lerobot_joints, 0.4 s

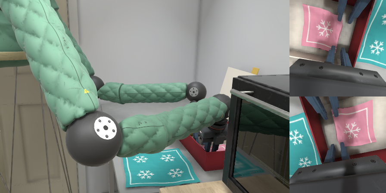R joints 19 37 -33 93 53 -80 -58, 719 -294 43, 5 25 -97, 100 -9 3, 18. L joints 26 -4 -39 75 26 -87 -56, 728 -199 44, 0 -29 -96, -100 9 -3, 19. Torso joints 938. Base. Camera 199 -1071 506, 30 92 -26, 95 -31 1
{"right_j1.pos": 19.4, "right_j2.pos": 37.1, "right_j3.pos": -33.2, "right_j4.pos": 92.6, "right_j5.pos": 52.6, "right_j6.pos": -80.4, "right_j7.pos": -58.4, "right_grip.pos": 16, "left_j1.pos": 25.7, "left_j2.pos": -4.5, "left_j3.pos": -39.3, "left_j4.pos": 75.3, "left_j5.pos": 25.6, "left_j6.pos": -86.5, "left_j7.pos": -55.5, "left_grip.pos": 17, "t1.pos": 937.5, "forward.pos": 0.0, "left.pos": 0.0, "turn_left.pos": 0.0}

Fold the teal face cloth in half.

{"right_j1.pos": 19.6, "right_j2.pos": 38.2, "right_j3.pos": -31.6, "right_j4.pos": 96.6, "right_j5.pos": 53.6, "right_j6.pos": -83.9, "right_j7.pos": -56.5, "right_grip.pos": 16, "left_j1.pos": 26.1, "left_j2.pos": -4.2, "left_j3.pos": -39.1, "left_j4.pos": 79.6, "left_j5.pos": 26.0, "left_j6.pos": -90.7, "left_j7.pos": -53.9, "left_grip.pos": 17, "t1.pos": 938.1, "forward.pos": 0.0, "left.pos": 0.0, "turn_left.pos": 0.0}
